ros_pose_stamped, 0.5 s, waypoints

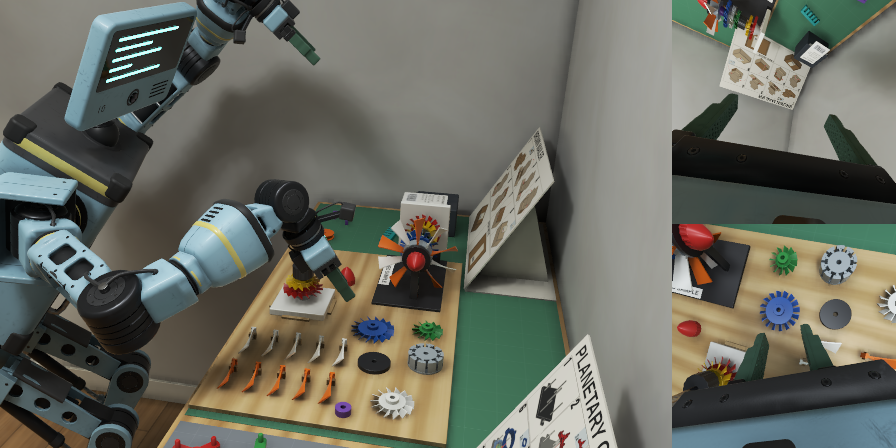R 632 -363 920, 52 9 -85, 15 -99 -1, 42. L 603 48 1267, 71 0 -71, 0 100 0, 110. Base. Camera 493 -1432 1503, 11 91 -39, 99 -11 2
right_pose: {position: {x: 0.6317, y: -0.3633, z: 0.9199}, orientation: {x: -0.958, y: -0.071, z: -0.275, w: 0.028}}
right_gripper: {position: 0.0418}
left_pose: {position: {x: 0.6032, y: 0.0477, z: 1.2669}, orientation: {x: -0.001, y: 0.924, z: 0.000, w: 0.382}}
left_gripper: {position: 0.1100}
base: {forward: 0.0000, left: 0.0000, turn_left: 0.000}

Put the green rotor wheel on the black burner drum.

right_pose: {position: {x: 0.7486, y: -0.3739, z: 0.8922}, orientation: {x: -0.960, y: -0.024, z: -0.278, w: 0.010}}
left_pose: {position: {x: 0.6029, y: 0.0477, z: 1.2670}, orientation: {x: -0.001, y: 0.924, z: 0.000, w: 0.382}}
base: {forward: 0.0002, left: 0.0001, turn_left: 0.000}
